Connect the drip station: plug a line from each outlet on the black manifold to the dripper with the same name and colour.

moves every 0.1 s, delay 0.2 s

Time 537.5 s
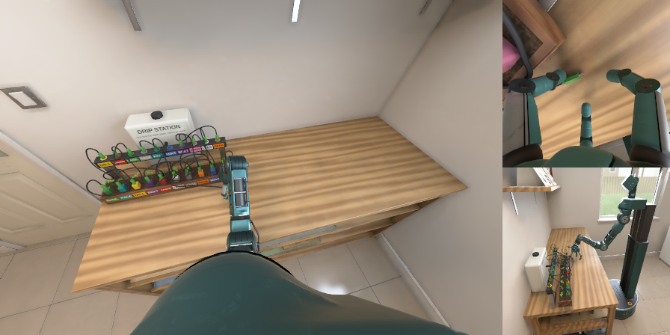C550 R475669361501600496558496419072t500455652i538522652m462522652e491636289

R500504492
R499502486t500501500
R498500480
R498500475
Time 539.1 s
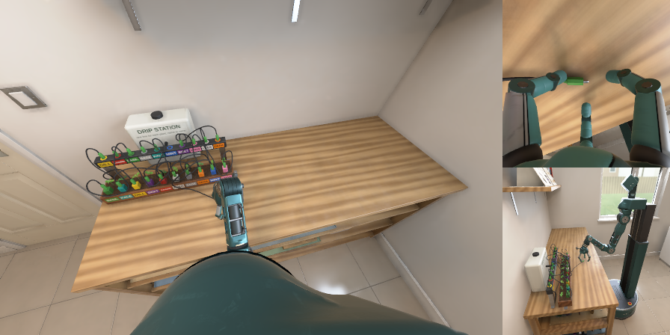C550 R472669338502600495558495419067t500458650i536521650m464521650e491644270

R498493503501491501500t500511491i491495491m510494491
R498496502501489500500t500509494i491495495m510494495
R497497502501488500500i491495498m508495498
R496498503501488501500t500503499i495497499
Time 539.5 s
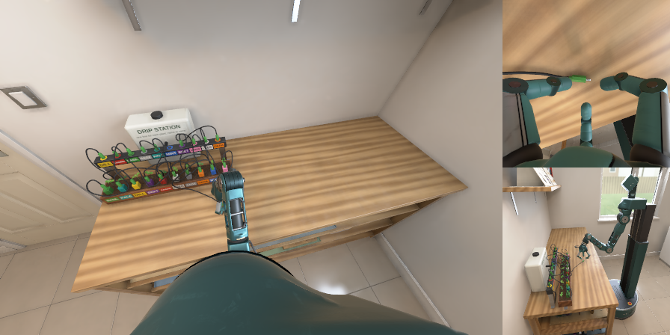C550 R471665340501600496565496424044t500469638i526515637m474515637e490643274

R497498502500489501500t500503500i495497500m504498500
R497499502500489500500t500505500
R497500502501489500500t500502499i499499499m501499499
R497501502501489501500t500506497i494497496m507496496
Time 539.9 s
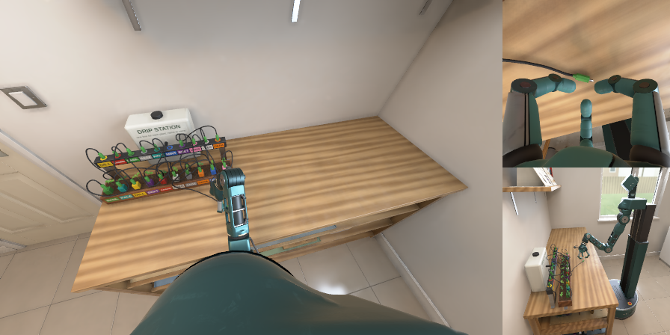C550 R470664341501600497577497437030t500474637i519511636m481511636e491642276

R497502502501489501500t500503500i499500500m501500500
R497503503501488501500t500504499i495497498m505497498
R497503503501488501500t500500501i502501502m497502502
R497504502500489500500t500500501
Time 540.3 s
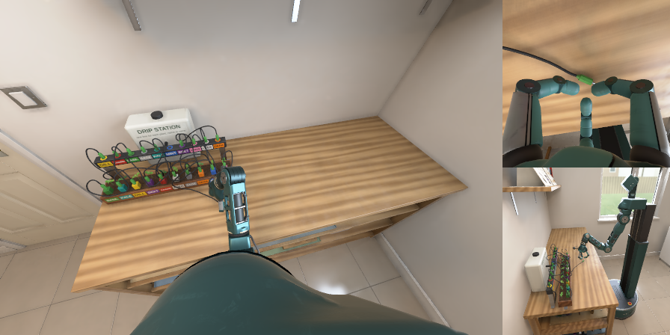C550 R469665342501600499587499451021t500480635i516509635m485509635e491641278

R497504502500490500500i503502502m497502502
R498502501500493501500
hold
R500500500500500500500
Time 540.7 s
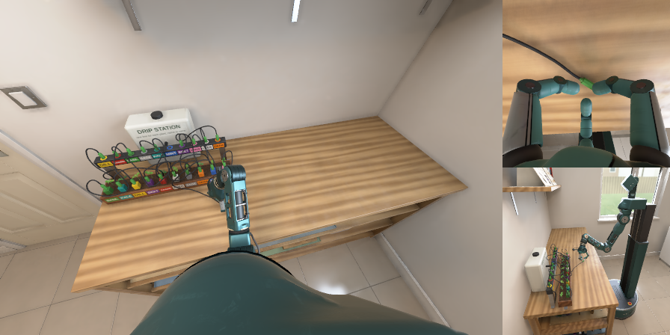C550 R467666343500600500594500465023t500480636i517510636m483510636e491640280

hold
hold
R500490495505504501500
R501482491509507501500
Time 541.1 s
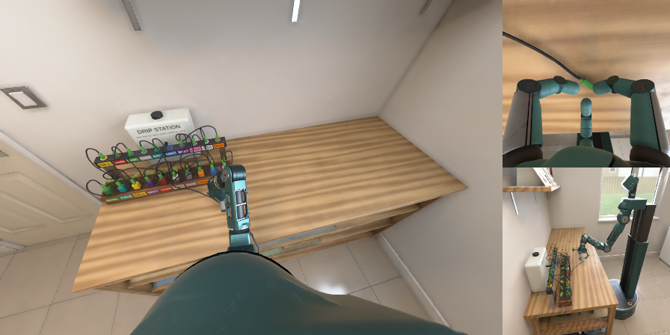C550 R467666343500600500594500466024t500480637i517510636m483510637e491640280

R501491490504507501500
R501506492497506500500
R500513497494504499500
R500511500495502499500
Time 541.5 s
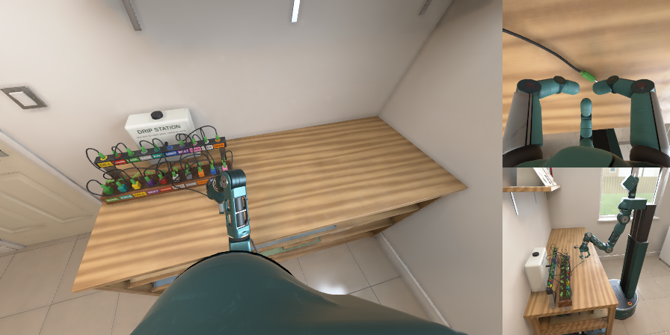C550 R467662340499600506591504458024t500480637i517510636m483510637e491642276

R500506501
R500502500499500500500
hold
hold
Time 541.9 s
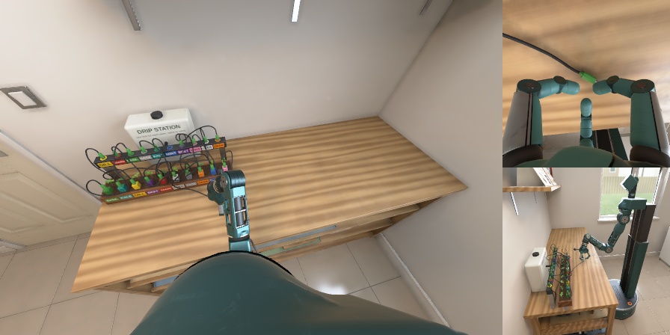C551 R468666339500600500589500455024t500480637i517510636m483510637e491642275

R496509506500501500500
R492518511500502500500
R492519509
R496515505
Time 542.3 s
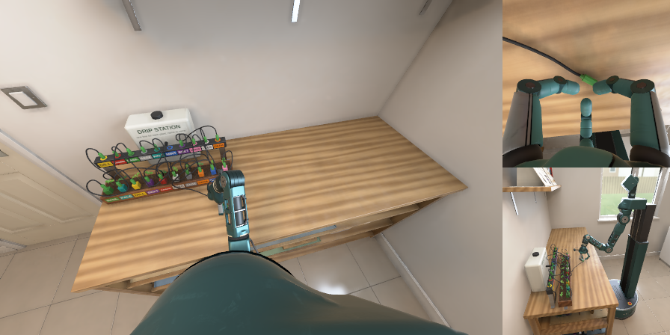C550 R466669341500600500589500454024t500480636i517510636m483510637e491642276

R499511502
R500509500
R500505500
R500504500t500499501
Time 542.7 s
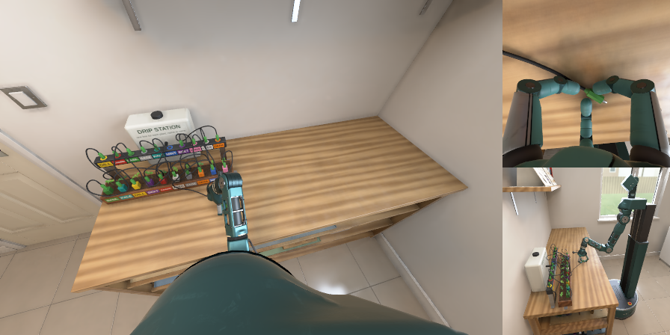C550 R465675343500600500589500454023t500480636i517510636m483510637e490642275

hold
Rt500498502
R501503499t500501502i498499500m503499500
Rt500503502i496497500m504497500
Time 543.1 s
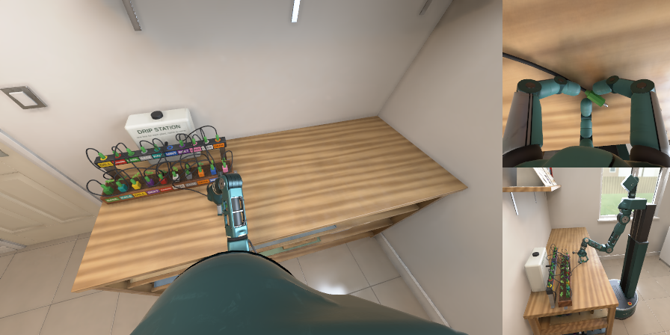C550 R464675344500600500589500454023t500481635i517510636m483510637e490642275

hold
Rt500497502i496497500m505497500
Ri499500500m505497500
Rt500500501i497498498m502499498
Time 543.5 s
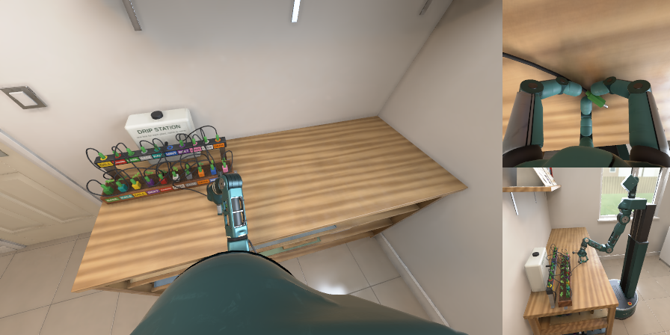C550 R464675344500600501589501454016t500483635i514508637m486508637e490642275

Rt500505498i492495494m507496494
Rt500510495i486492489m512493489
Rt500511494i483490487m516491487
Rm516491487
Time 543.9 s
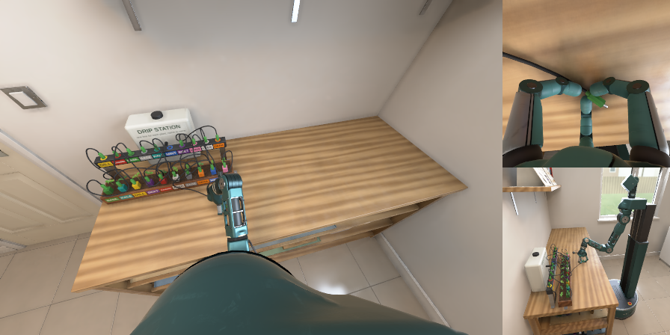C550 R464676344500600500589501454014t500483634i513507636m488507636e490642275

Rt500507497m516491487
Rt500504499i483490487m517490487
R500500500
R500497500
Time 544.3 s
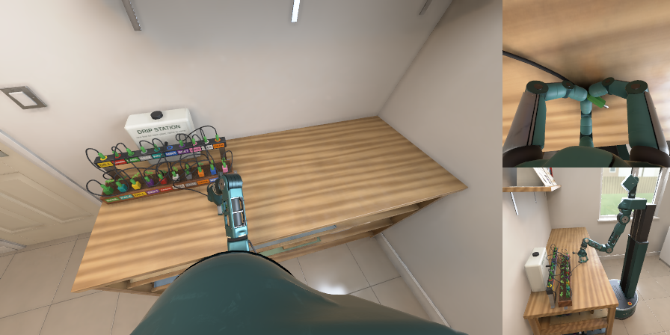C550 R465676343500600500589500454007t500492630i512507635m488507635e490642275

R500493500t500504498i482490487m518490487
R500488500
R500484500t500505497
R500480500i481489485m519489485
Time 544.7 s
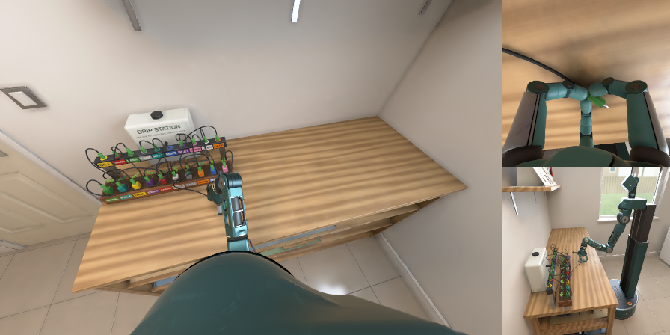C550 R465674343500600500589500454007t500492632i512507636m488507636e490642275

R500479500
R500486500t500506497
hold
Rt500506496
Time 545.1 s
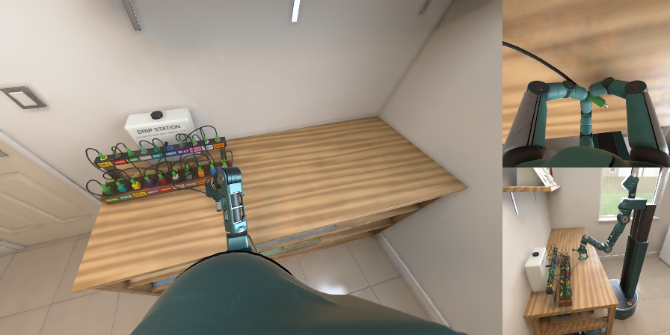C550 R465666343500600500589500454007t500492632i512507637m488507637e490641278

Ri480489484
R498499498501500501500m520489484
R488492488508498503500
R477485476516495506500
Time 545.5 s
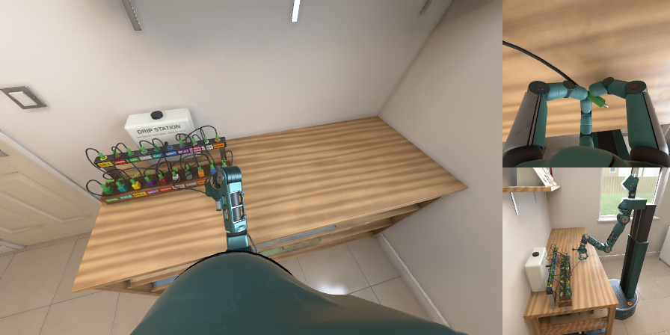C550 R465666343500600500589500454007t500493633i512507637m488507637e490641279

R470481468519494509500
R468480466518494511500
R468480469516494512500
R467480472515494513500
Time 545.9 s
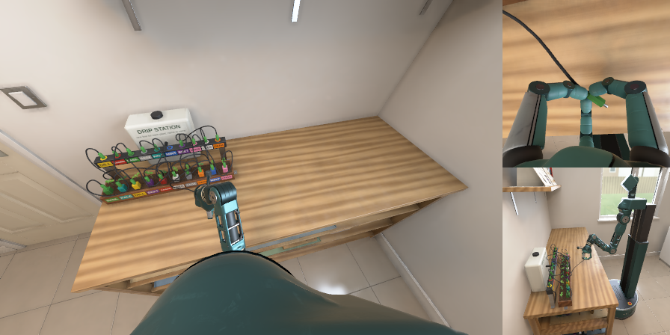C550 R454659334489597522590518462007t500493633i512507637m488507637e490645266

R466479475513494514500
R464478479512493514500
R463477484511493515500
R462476488510494516500
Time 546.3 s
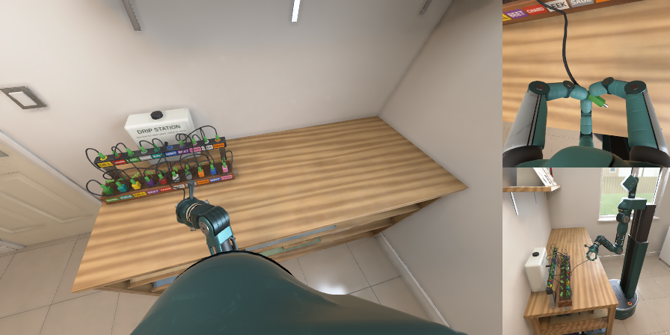C550 R440650322469587540587542476007t500493633i512507637m488507637e494647249

R461475494510496516500
R460474498509497517500
R460474502508497517500
R461474504507498517500
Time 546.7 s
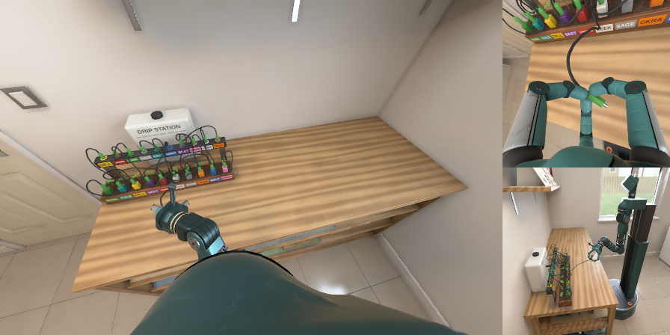C550 R422639319448570549577563490007t500493633i512507637m488507637e496647244

R462474507507499518500
R463473509506501518500
R465472514505503518500
R468472520505504518500
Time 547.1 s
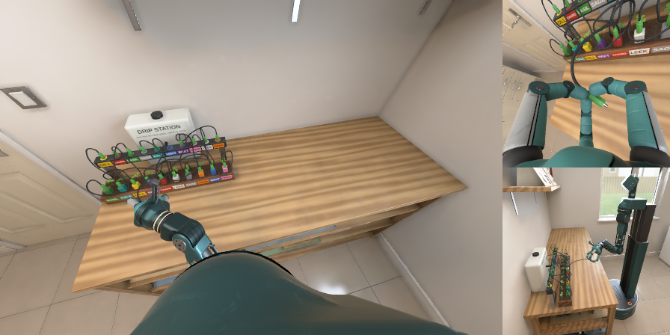C550 R406627321432550554559581499007t500493633i512507637m488507637e494647248

R475473528505507517500
R482474534504510517500
R491477539503512516500
R499481541502513515500
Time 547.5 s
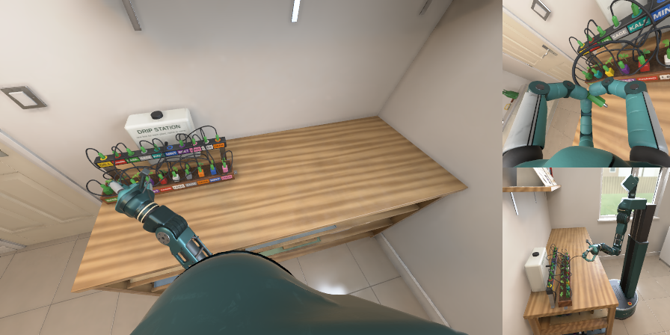C550 R393615331427528563537593501007t500493633i512507637m488507637e486646255

R509487542501515513500
R518493541501516512500
R527503536500517510500
R531510532499517508500
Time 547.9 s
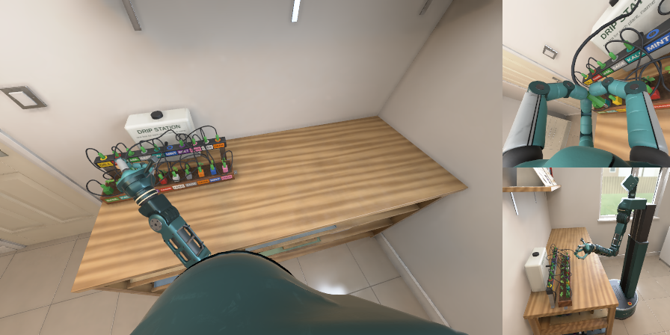C550 R394608349437512577516599498007t500493633i512507637m488507637e478644262

R526513535499516507500
R517510540499515506500
R505506545498514505500
R496504548497513504500
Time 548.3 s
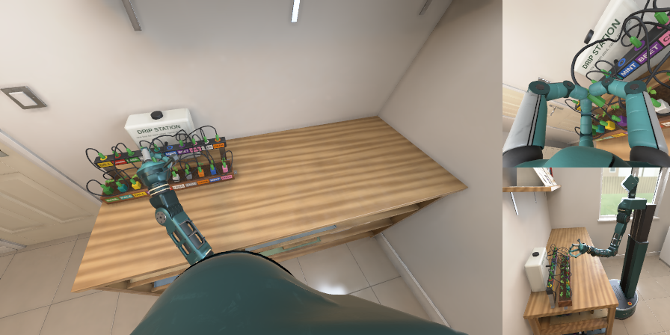C550 R406611365455506589503600495007t500493633i512507637m488507637e476643265

R491503548497512501500
R490504547496510499500
R490507545494507496500
R491510542493505494500
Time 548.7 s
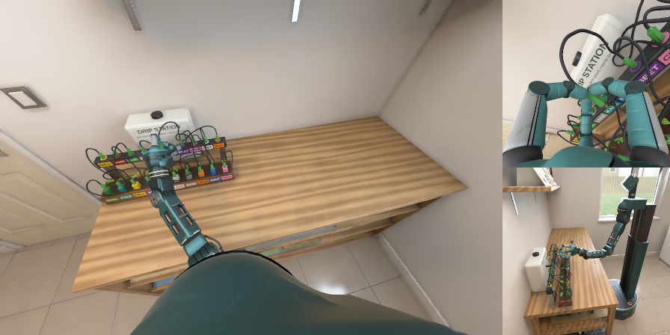C550 R405613385472508596498600491007t500493633i512507637m488507637e466636278

R493510533493503494500
R495509523494501496500
R498506511496500498500
R500502504
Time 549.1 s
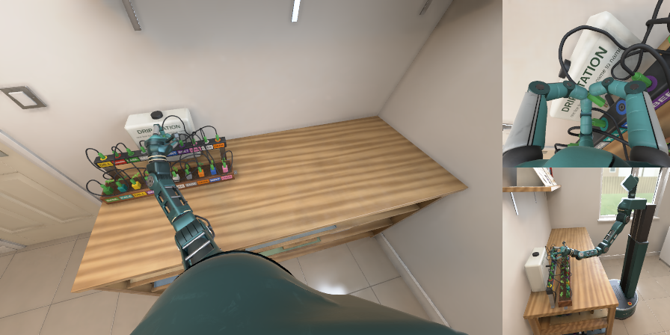C550 R402617401480518596504598482007t500493633i512507637m488507637e457624291

hold
hold
hold
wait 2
R500501500
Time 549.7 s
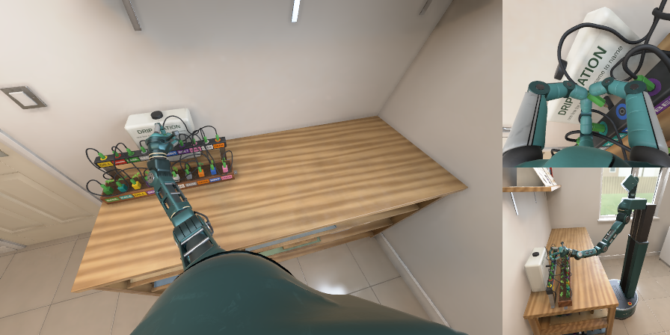C550 R401618403480521596505598480007t500493633i512507637m488507637e456622293

R500501501
hold
hold
hold
R500500500
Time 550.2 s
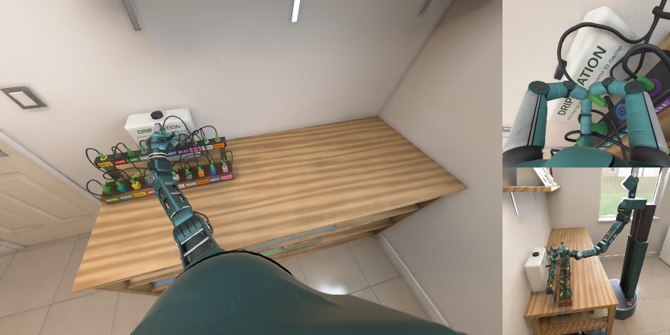C550 R401618403480521596505598480007t500493633i512507637m488507637e456622294

R500505501
R499513503
R499516504
R499514503
R500512501
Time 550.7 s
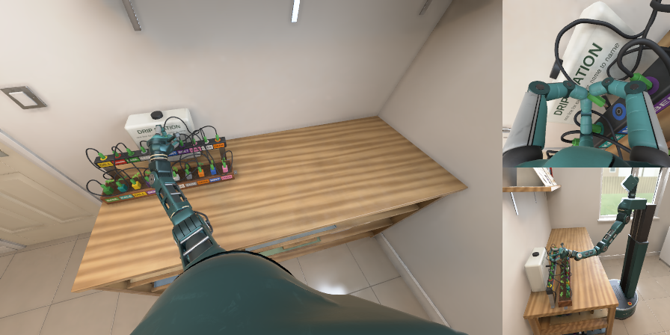C550 R401621404480521596505598480007t500493633i512507637m488507637e455621294

R500513501t500506495
R499513502
R499510501
R500510499
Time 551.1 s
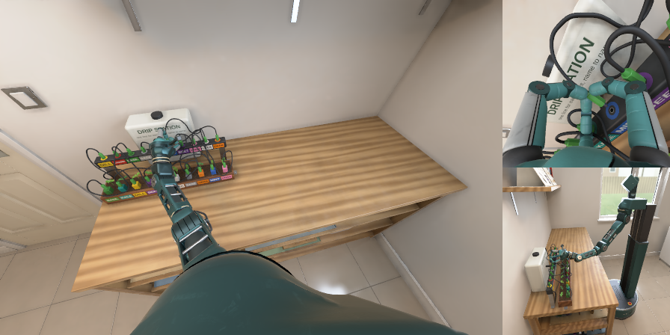C550 R401624404479520596504598480006t500493633i512507637m488507637e455620296

R500508496
R501508494
R502509492
R502509490
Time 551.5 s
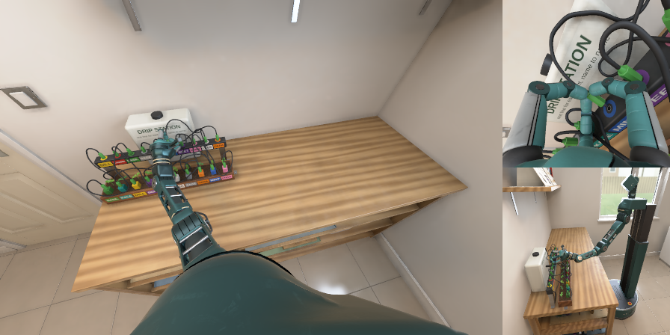C550 R401625403480520596504598480007t500493633i512507637m488507637e455620295

R501510489t500507495
R501513489i480488483m520488483
R501517491
R500521493
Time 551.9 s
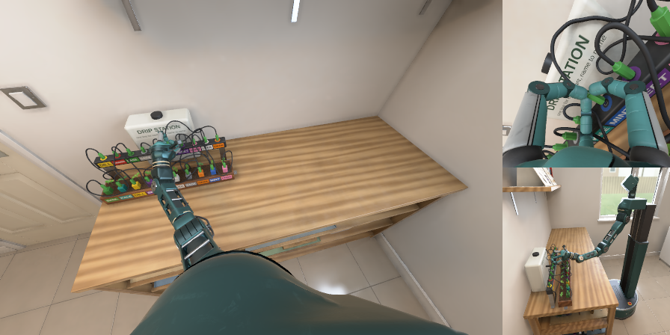C550 R402625400480519596503598481007t500492633i512507638m488507638e456623292

R499524494
R499524495
R499524496
hold
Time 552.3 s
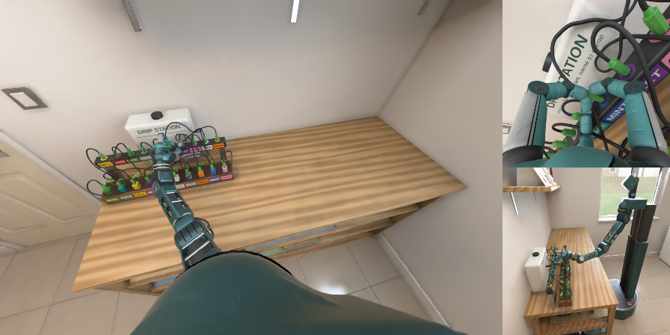C550 R402627399480518596503598482007t500492632i512507639m488507639e456624292

hold
R499513499
R499507499
R499502500
R499499500t500507496m521488481
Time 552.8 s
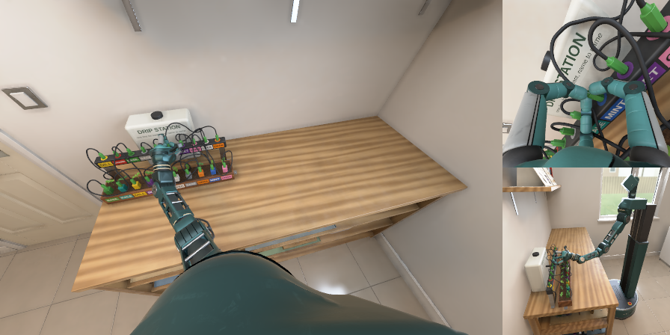C550 R402627399480518596503598482007t500492632i512507639m488507639e456625291

R500499500t500502499i485491486m515491486
Rt500494502i496498493m504498493
Rt500487504i504503497m495503497
R500499499t500486505i506503497m494503497
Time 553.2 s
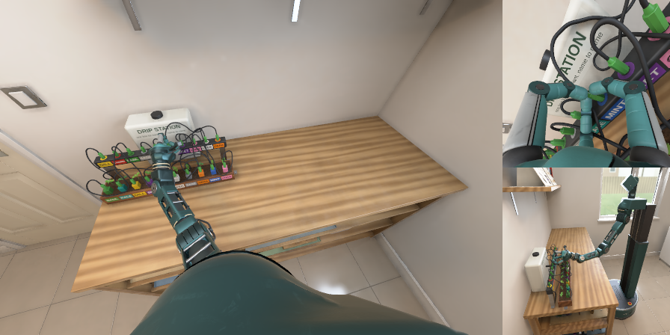C550 R402627398480521596505598480007t500493632i512507639m488507639e458626290

Rt500486506i505503498m494503498
Rt500488506i503502500m495503500
Rt500491505m496502501
Rt500492505i500500501m497502501
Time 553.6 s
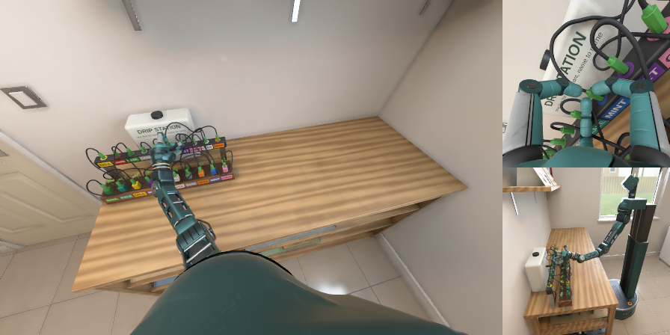C550 R403627398480521596505598480020t500483634i517510636m484509635e458626289

R500497498
R501495493t500494504
R503492487t500496503m498501501
R504489481t500499501m499500501
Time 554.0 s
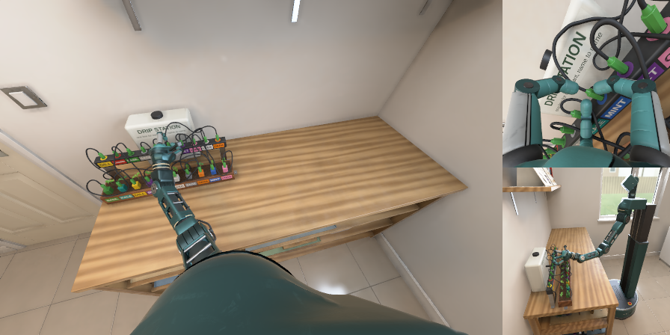C550 R403626397480521596505598480027t500477637i518510637m481511636e458626289

R505486476t500505498m501499501
R506485472t500506497m502499500
R506485471
R507486471t500498499i503502500m498501500
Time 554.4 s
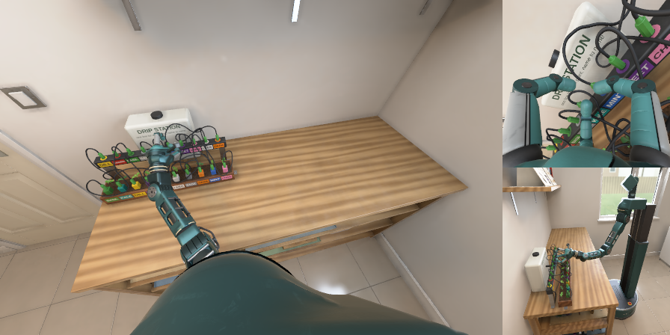C550 R404622390480521596505598480030t500475639i518510637m480511637e461632283

R509492463t500491500i508505500m493504500
R512498452t500491500i508505500m492505500
R513500446
R514499446
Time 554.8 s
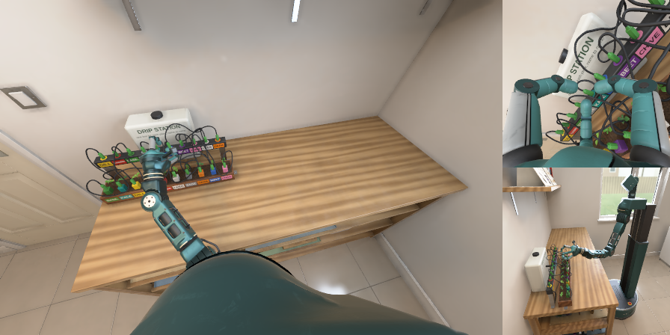C550 R407617376480521596505598480032t500475637i521512637m479512637e466638273

R514500447
R513501447
R513501447
R513500450
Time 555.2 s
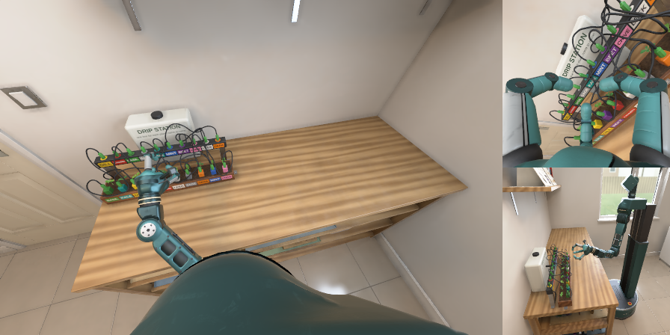C550 R413616353479521596505598480045t500469637i526515637m473515637e476644259

R509500469
R503500490
R500500500500501500500
R499501501
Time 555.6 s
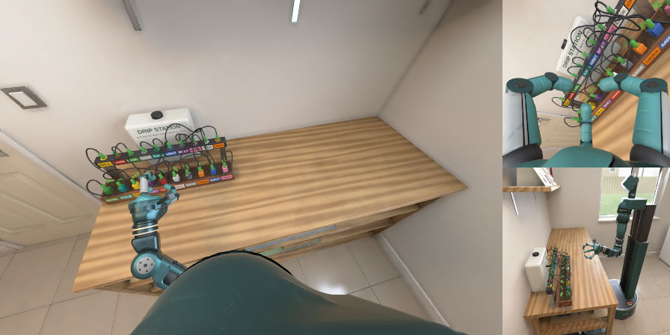C550 R418616334479521596505598480045t500469637i527515637m473515637e486647250

hold
hold
hold
R500499500
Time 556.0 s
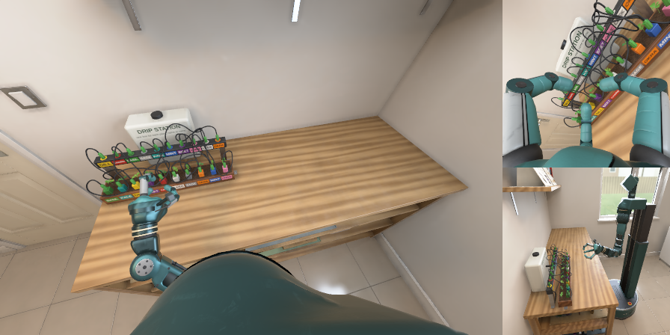C550 R418617334480521596505598480045t500469637i527515637m473515637e486647250

R499499500
hold
hold
hold
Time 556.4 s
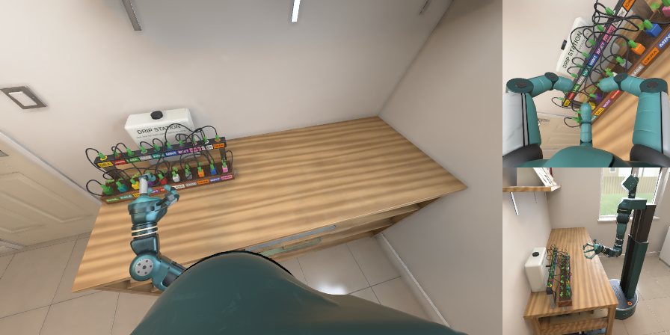C550 R418616334480521596505598480045t500469637i527515637m473515637e486647250

hold
hold
hold
hold
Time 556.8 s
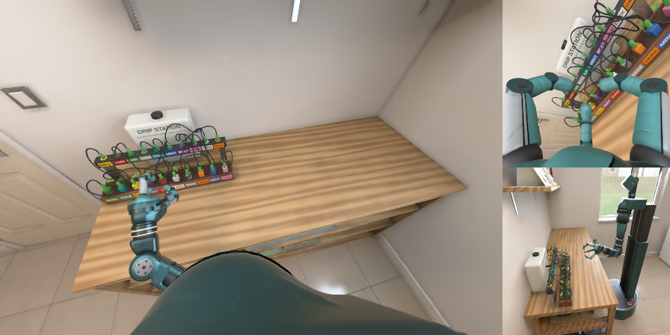C550 R418616334480521596505598480045t500469637i527515637m473515637e486647250

hold
hold
hold
hold
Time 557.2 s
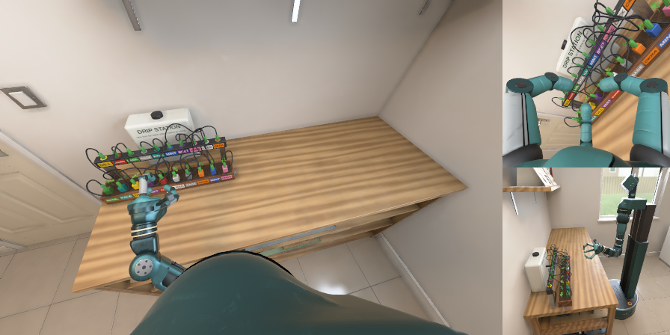C550 R418616334480521596505598480045t500469637i527515637m473515637e486647250

done
